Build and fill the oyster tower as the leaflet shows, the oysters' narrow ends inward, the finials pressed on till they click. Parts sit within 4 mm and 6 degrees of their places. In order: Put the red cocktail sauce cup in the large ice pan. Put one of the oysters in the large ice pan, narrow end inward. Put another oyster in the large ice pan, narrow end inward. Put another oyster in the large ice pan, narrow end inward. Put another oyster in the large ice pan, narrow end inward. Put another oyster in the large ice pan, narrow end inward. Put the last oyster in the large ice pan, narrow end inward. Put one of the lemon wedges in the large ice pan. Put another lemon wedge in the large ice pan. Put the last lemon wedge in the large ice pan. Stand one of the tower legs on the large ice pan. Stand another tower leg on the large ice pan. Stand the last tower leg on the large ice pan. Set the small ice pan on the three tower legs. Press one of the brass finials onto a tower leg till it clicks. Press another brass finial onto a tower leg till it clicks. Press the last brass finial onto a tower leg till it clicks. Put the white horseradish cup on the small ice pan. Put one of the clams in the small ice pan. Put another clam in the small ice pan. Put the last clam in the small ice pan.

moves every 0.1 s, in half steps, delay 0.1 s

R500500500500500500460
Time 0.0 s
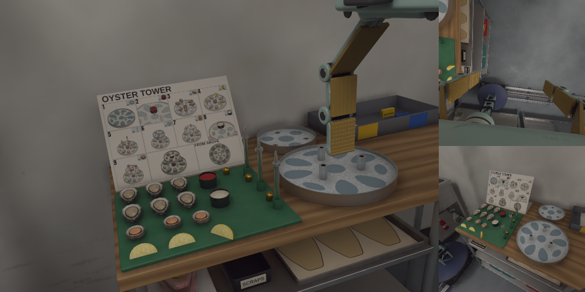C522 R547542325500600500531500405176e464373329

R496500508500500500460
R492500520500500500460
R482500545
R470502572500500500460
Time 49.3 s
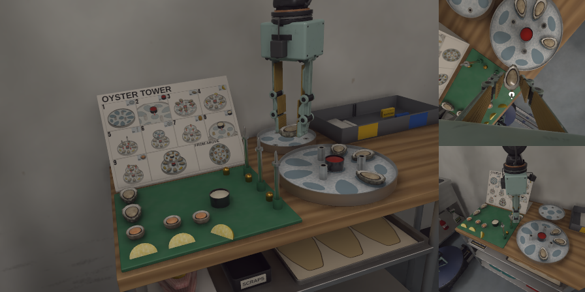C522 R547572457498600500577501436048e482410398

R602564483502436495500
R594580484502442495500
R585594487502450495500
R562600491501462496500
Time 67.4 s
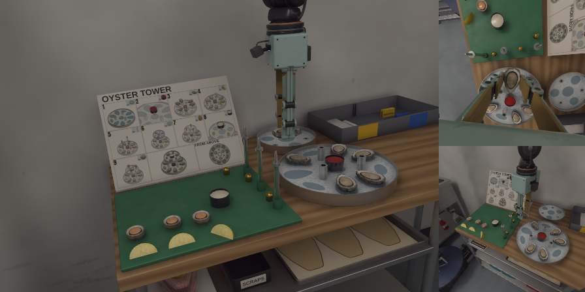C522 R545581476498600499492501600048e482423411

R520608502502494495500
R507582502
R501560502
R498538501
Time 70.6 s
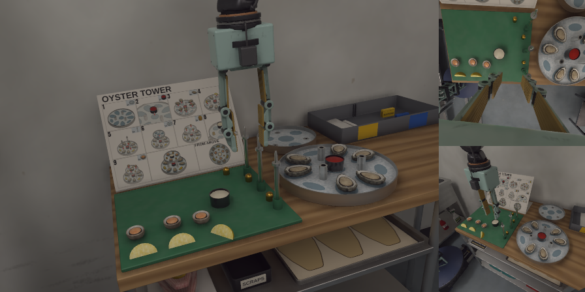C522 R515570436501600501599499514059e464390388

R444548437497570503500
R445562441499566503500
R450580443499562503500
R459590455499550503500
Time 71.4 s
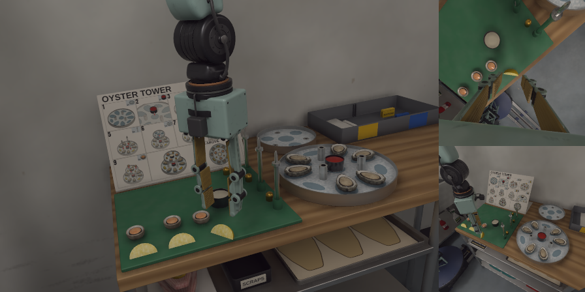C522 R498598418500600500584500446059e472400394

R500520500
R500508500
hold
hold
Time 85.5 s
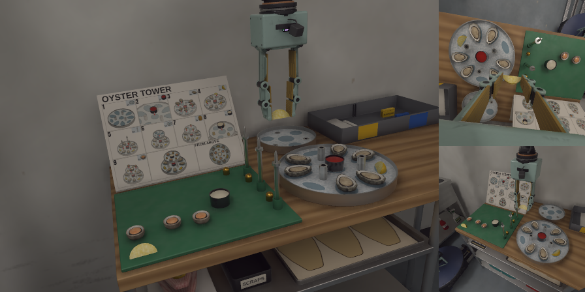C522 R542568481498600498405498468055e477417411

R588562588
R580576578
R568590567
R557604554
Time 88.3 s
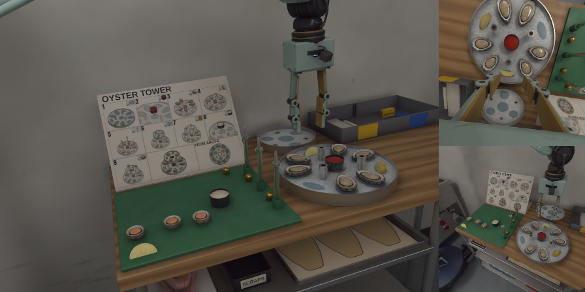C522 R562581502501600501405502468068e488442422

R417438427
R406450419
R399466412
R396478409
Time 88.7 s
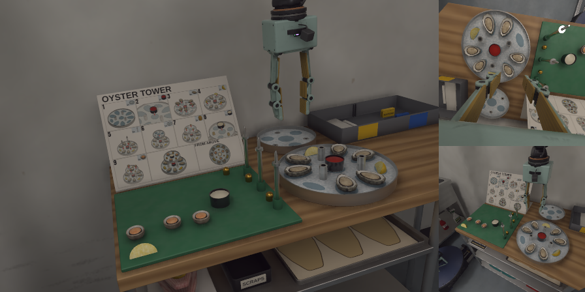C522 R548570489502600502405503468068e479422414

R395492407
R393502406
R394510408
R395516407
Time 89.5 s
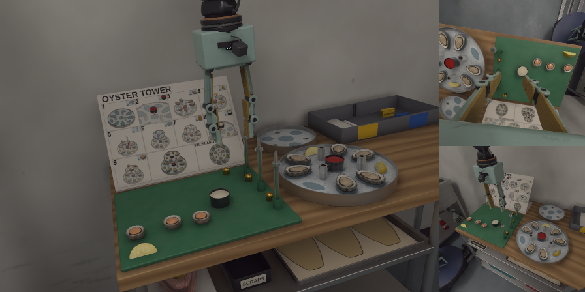C522 R505571451502600502405503468068e458392396

R399540411
R399542412
R399548412
R400550414
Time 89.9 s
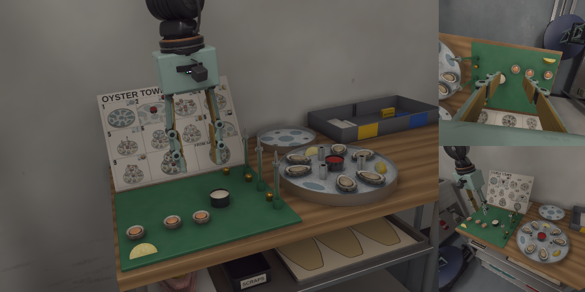C522 R485579433502600502405502468068e452387393

R403554416
R408556418
R429550436
R450540454
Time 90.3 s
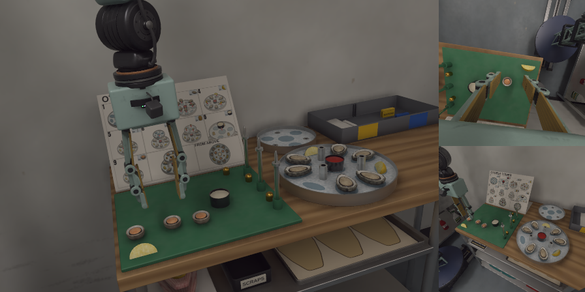C522 R465590415502600502405502468068e451389397

R465532466497498503500
R469532473
R474534480
R483532487
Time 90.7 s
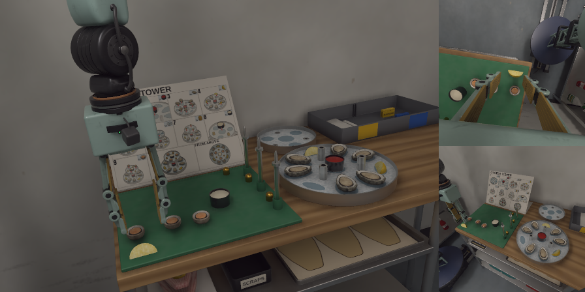C522 R456597407501600501405501468068e453395403

R492522494
R499510498
hold
hold
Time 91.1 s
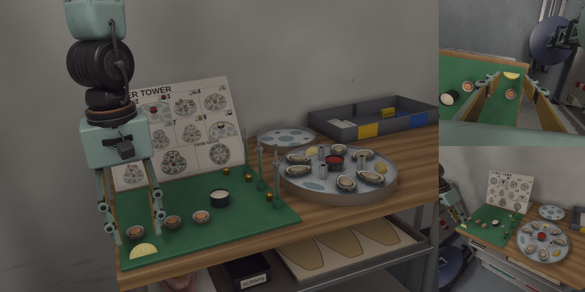C522 R454602405500600501405500468068e456400408

hold
R499510503
R501524504500502500500
R502540506
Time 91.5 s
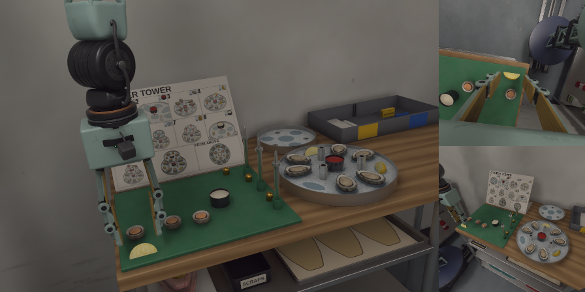C522 R454603405500600501405500468068e456400408

R501548504
R501542502
R500528500
R500514500
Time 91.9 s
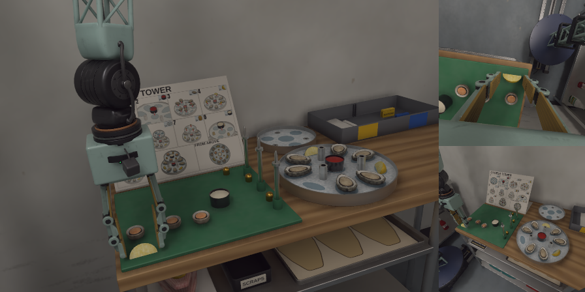C522 R454611406500600500405500468068e461409415

hold
hold
hold
hold
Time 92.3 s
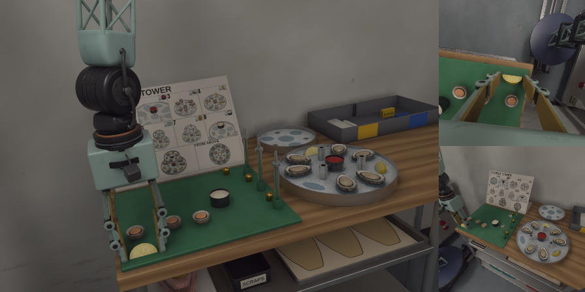C522 R454613406500600500405500468068e462411417

hold
R500500500500500500484
hold
hold
hold
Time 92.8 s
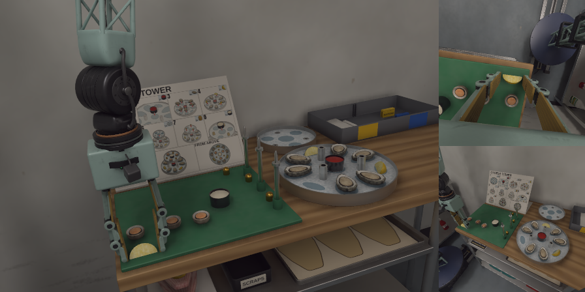C522 R454613406500600500405500468063e462411417

hold
hold
R500498500
R500488500
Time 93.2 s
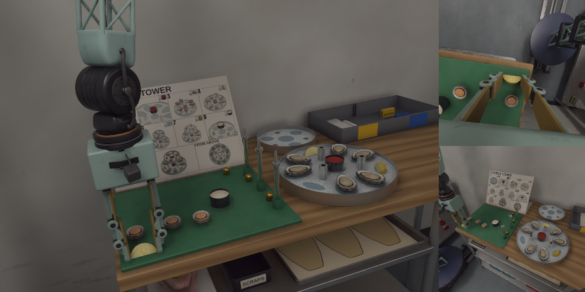C522 R454613406500600500405500468055e462411417

R503472501
R513450506500494500500
R525434512498486501500
R545428520498474501500
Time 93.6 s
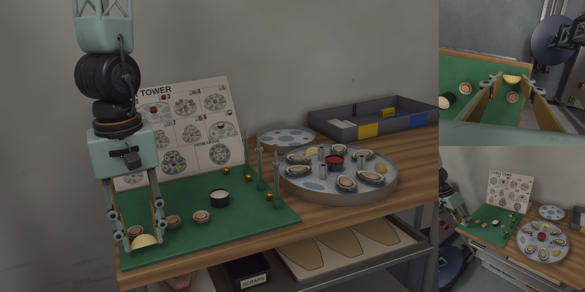C522 R456606407500600501406500466055e459405412

R559430528500466500500
R574434536500458500500
R582432541500452500500
R592434544500450500500
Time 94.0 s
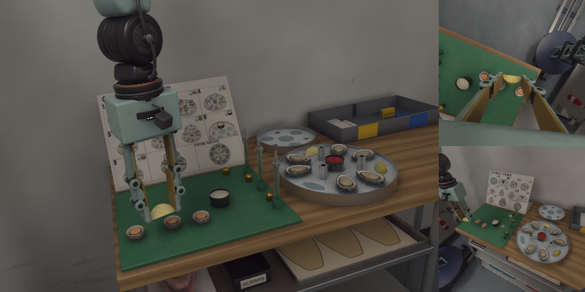C522 R468591413500600500418500443055e455392398

R596440545500446500500
R599444546499444498500
R601450547501444497500
R602454549501444497500
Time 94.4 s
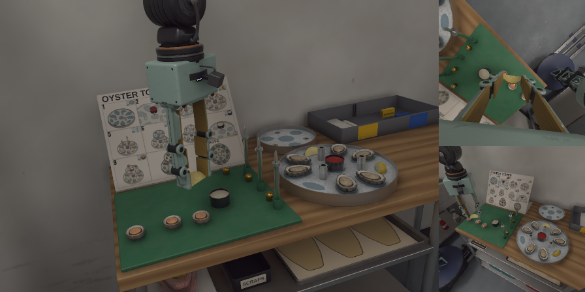C522 R488579423498600500446499416055e456386389

R602460549501444497500
R603466551501442497500
R605470550502442495500
R606478550502440495500
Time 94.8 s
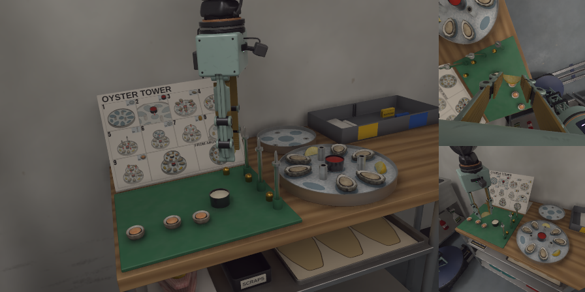C522 R508570433498600499484499401055e461388387

R606486550501440496500
R606496550501440497500
R607510551501442497500
R605526550503442497500
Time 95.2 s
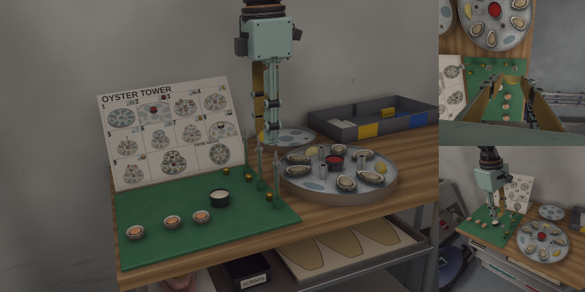C522 R532568445498600499532500405055e473398391

R602542549502442495500
R594566545502448495500
R582588539502456495500
R566608532504464494500
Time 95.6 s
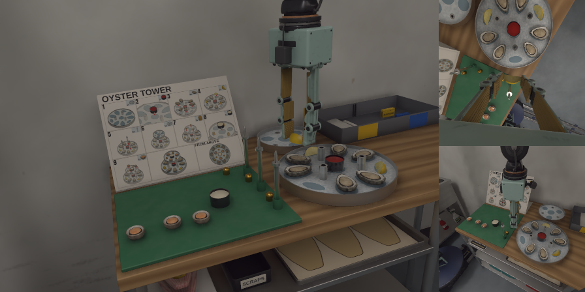C522 R549576454497600498562500421055e483411397

R546618522504474494500
R528614513504484494500
R515600507502492495500
R507576502
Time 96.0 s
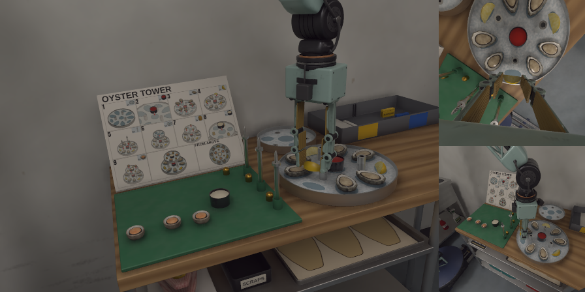C522 R558599458498600499575501433055e495430404

R500556500
R499536498
R499518498
R500506500
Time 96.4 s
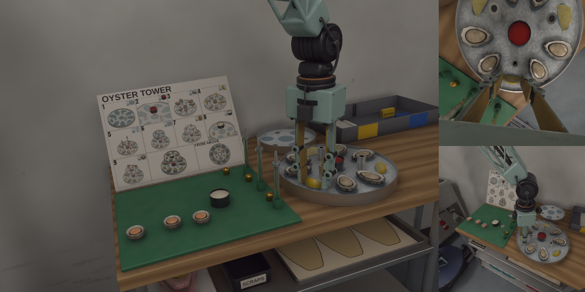C522 R558609458499600499575500434055e498437407

hold
R500502500
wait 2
R500500500500500500513
hold
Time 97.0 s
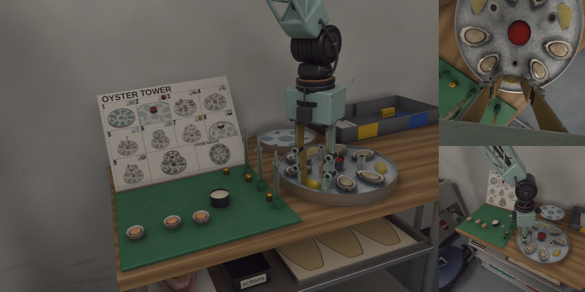C522 R558609458500600500575500434055e498437407

hold
hold
hold
hold
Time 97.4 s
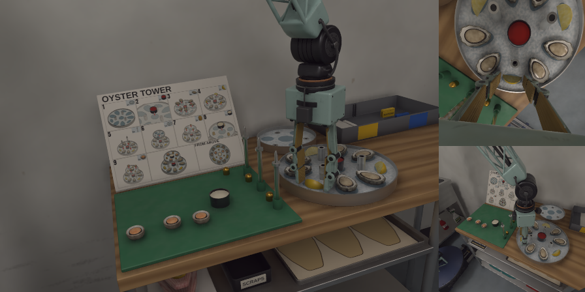C522 R558609458500600500575500434068e498437407

R500494500
R500480500
R498456501
R494426502
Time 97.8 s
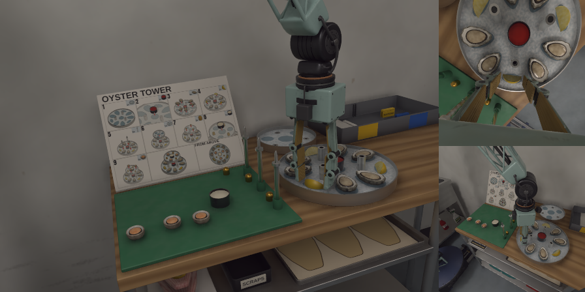C522 R558607458500600500575500434068e497436407

R484402503
R470384506
R452382508
R433390513
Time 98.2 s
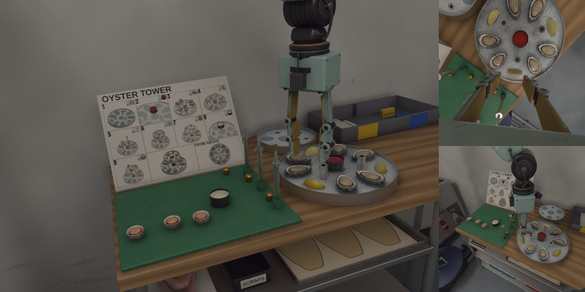C522 R554586459501600500575500433068e490423403

R413408518
R399430521
R399456521
R409482517
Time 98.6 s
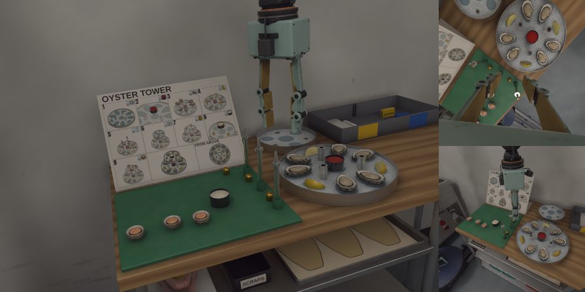C522 R534568463502600500575499433068e472404400

R431506514
R456522509
R482524504
R494518500
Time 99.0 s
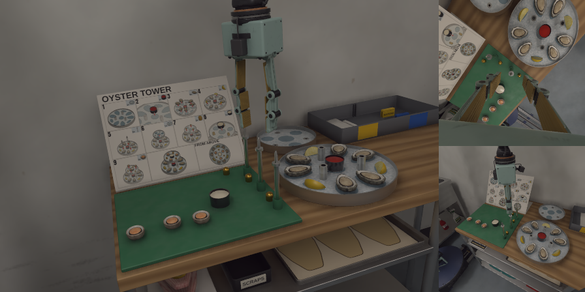C522 R524569465501600500575499434068e467402402

hold
R500504500
hold
hold
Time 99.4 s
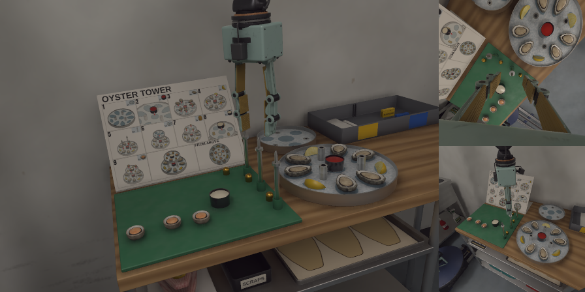C522 R523571465500600499575500434068e468403403

hold
R501510502500500500462
R503522503
R503540503
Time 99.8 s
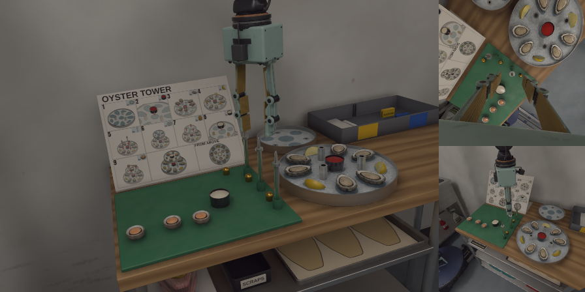C522 R524573465500600499575500434053e469405404

R503546501502500499500
R502542499
R502528499
R500514500
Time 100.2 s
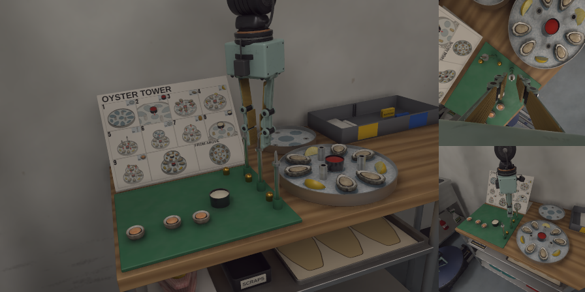C522 R524581465500600500575500434030e471408406

hold
R500502500
R500500500
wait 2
R500500500500500500470
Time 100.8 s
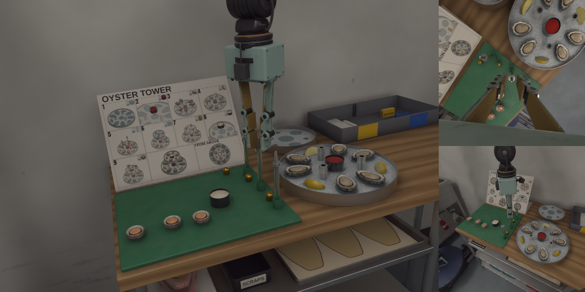C522 R524582465500600500575500434030e472409407

hold
hold
hold
hold
hold
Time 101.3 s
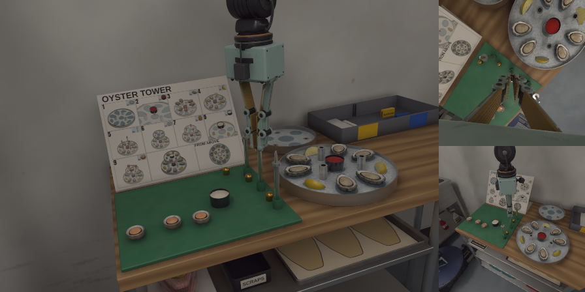C522 R524582465500600500575500434007e472409407

R500498500
R500486500
R500468500
R500444500
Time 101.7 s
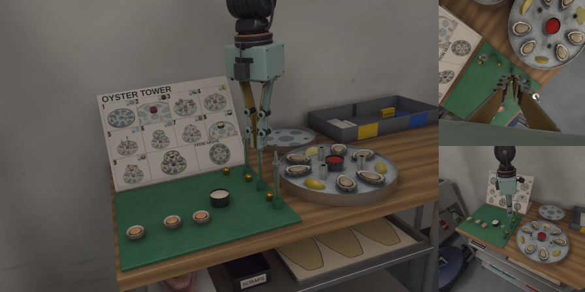C522 R524582465500600500575500434007e471409406

R506428500
R534436505
R567456510
R603474517
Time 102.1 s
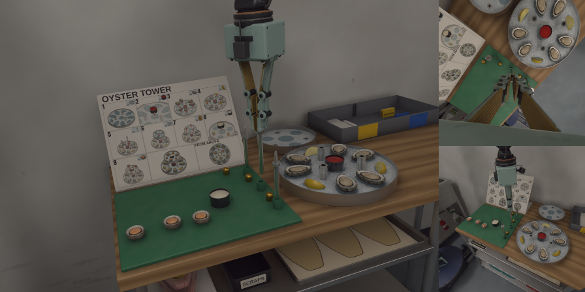C522 R526569465501600501575500434007e468403402

R626476520
R636476520
R638482519
R638486519
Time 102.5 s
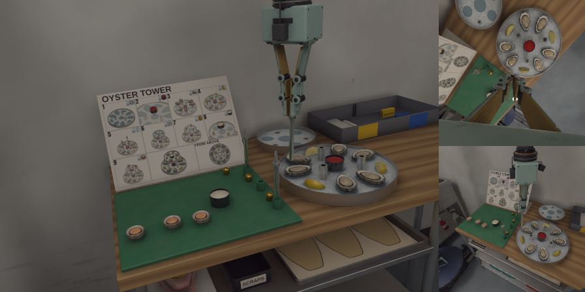C522 R550563469498600499575501434007e480413402

R636490520
R634496521
R630502520
R610514517
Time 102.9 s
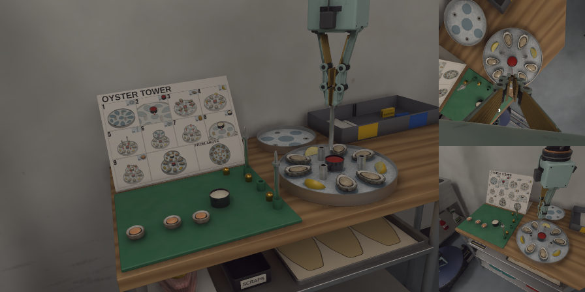C522 R577560474498600499575501434007e495430404

R583526513
R548532509
R522532503
R504522501
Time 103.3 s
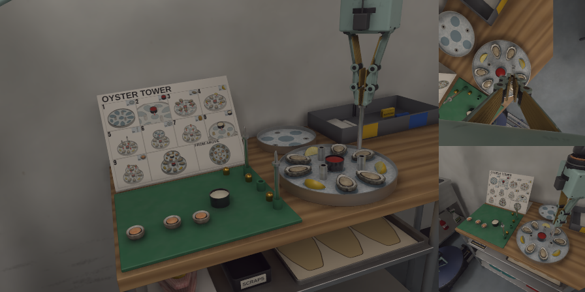C522 R595563476498600500575501434007e506449406

R500512500
hold
hold
hold
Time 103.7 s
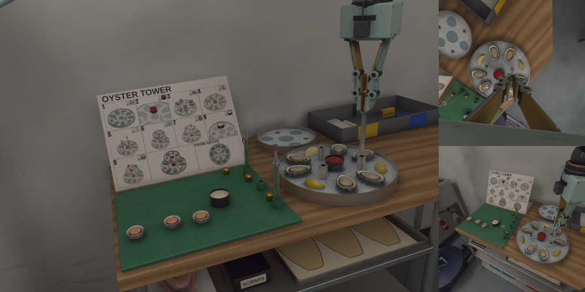C522 R595566476500600500575500434007e506449406

R501504502
R501508502
R500512500
R500510500
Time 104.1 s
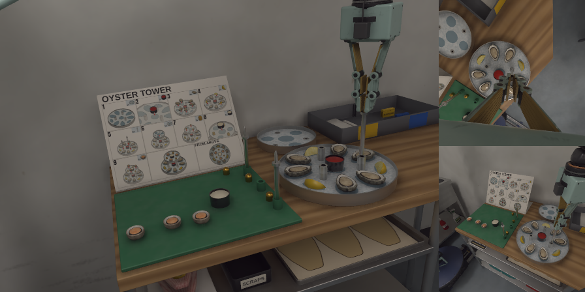C522 R595568477500600500575500434007e506449407

R500510500
R500510500
R498512501
R500510500
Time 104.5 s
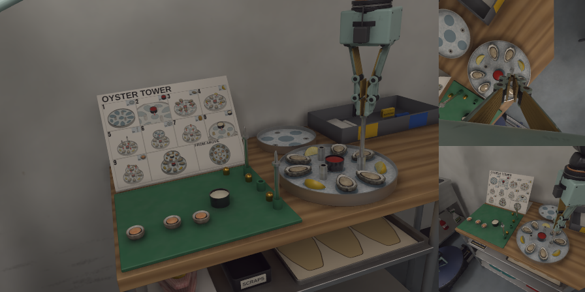C522 R595570476500600500575500434007e506450407

R500510500
R500512500
R500512500
R500512500
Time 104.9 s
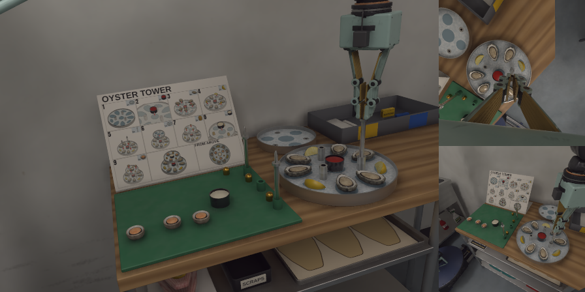C522 R595572477500600500575500434007e507451407

R500512500
R500512500
R500512500
R500510500
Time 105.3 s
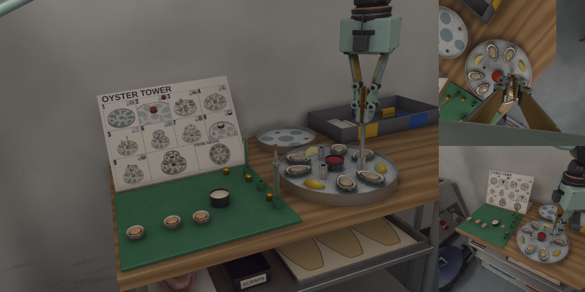C522 R595575477500600500575500434007e507453407

R500512500
R498512501
R498512501
R500510500
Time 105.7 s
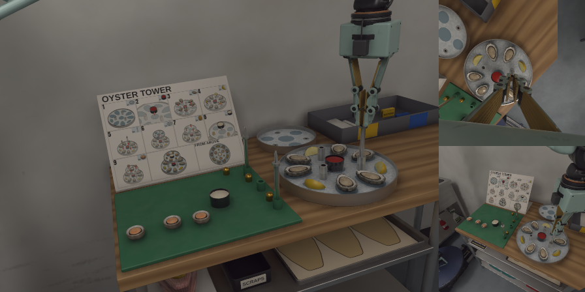C522 R595577477500600500575500434007e507454408

R500508500
R500506500
hold
hold
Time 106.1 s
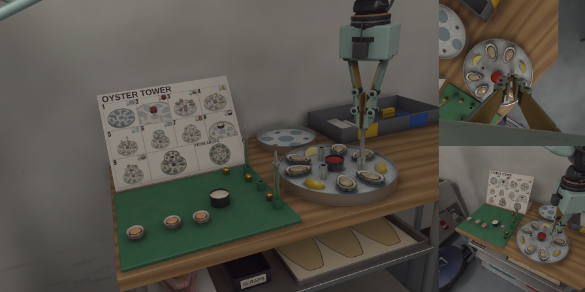C522 R595578477500600500575500434007e508454408

R500502500500500500523
hold
hold
hold
